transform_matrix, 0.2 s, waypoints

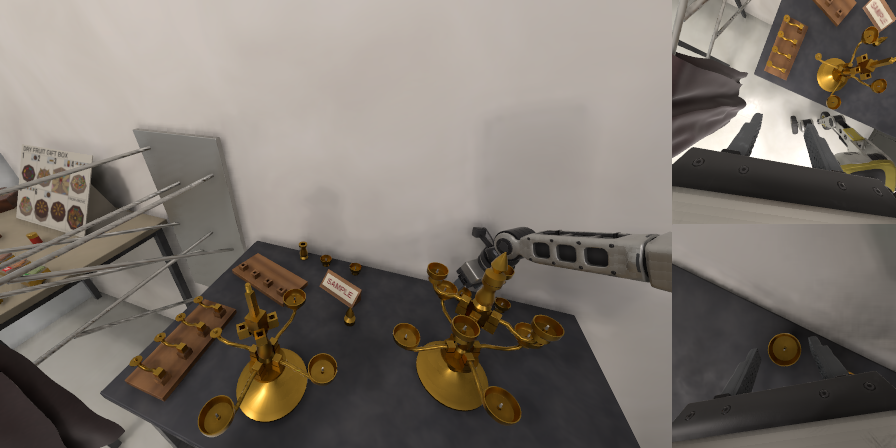R 537 -445 45, 34 5 -94, 13 -99 0, 68. L 335 298 369, 19 -7 -98, -34 -94 0, 59. Base. Head -11 33. Camera 128 -17 557, 82 -16 -54, -19 -98 0
right matrix: 0.931 0.133 0.340 0.537 0.124 -0.991 0.049 -0.445 0.343 -0.004 -0.939 0.045; gripper: 0.068
left matrix: 0.921 -0.342 0.186 0.335 -0.335 -0.940 -0.067 0.298 0.198 -0.001 -0.980 0.369; gripper: 0.059
base: 0.000 0.000 0.000
head: -0.193 0.573

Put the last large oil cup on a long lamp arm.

right matrix: 0.931 0.133 0.341 0.537 0.124 -0.991 0.049 -0.445 0.344 -0.003 -0.939 0.031
